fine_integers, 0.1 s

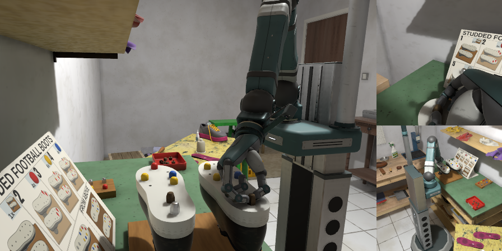R 417 475 181, -11 59 -80, 98 20 0, 4, tips 18 33 107, 19 59 109, 7 44 69. Base. Camera 637 882 409, -24 -95 -19, -97 24 1
41715,47485,18142,-16425,-20067,-5512,356,1848,3312,10657,1879,5945,10860,659,4391,6929,0,0,0

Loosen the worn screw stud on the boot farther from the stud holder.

41762,47474,18010,-15988,-22180,-3899,0,2064,5674,9019,2320,3460,9021,659,4391,6629,-5,0,6
